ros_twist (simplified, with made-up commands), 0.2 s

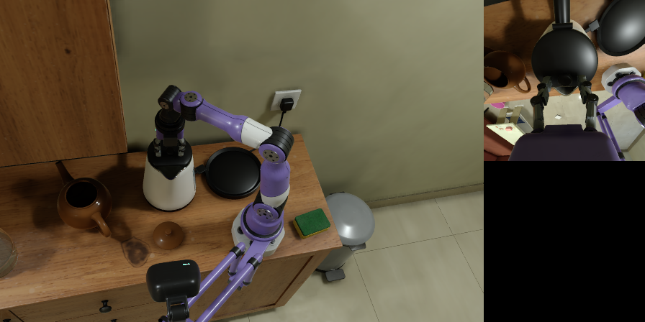R 285 40 232, 1 0 -100, -78 -62 0, 44. Camera -89 544 1165, 18 -53 -83, -84 -52 14

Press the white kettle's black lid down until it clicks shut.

twist: {linear: {x: -0.004, y: 0.008, z: -0.068}, angular: {x: 0.00, y: 0.00, z: 0.00}}
gripper: {position: 0.044}
